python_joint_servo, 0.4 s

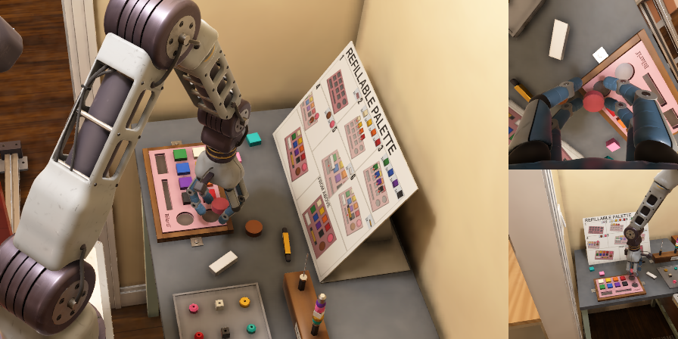R joints -43 36 120 -4 30 -96, 615 304 62, -4 -8 -100, -79 62 -2, 30, tips 19 -23 147, 18 23 146, -18 25 147, -18 -24 147. Torso joints 416. Base. Camera 373 -773 1401, 19 65 -74, 98 -21 6
arm.servo_j([-0.752, 0.623, 2.087, -0.061, 0.518, -1.669])
arm.gripper.move(0.030)
arm.move_thumb(0.019, -0.023, 0.147)
arm.move_index(0.018, 0.023, 0.146)
arm.move_middle(-0.018, 0.025, 0.147)
arm.move_ring(-0.018, -0.024, 0.147)
torso.move(0.416)
base.move(0.000, 0.000, 0.000)

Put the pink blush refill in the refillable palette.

arm.servo_j([-0.780, 0.649, 2.088, -0.071, 0.529, -1.770])
arm.move_middle(-0.018, 0.021, 0.146)
arm.move_ring(-0.018, -0.020, 0.146)
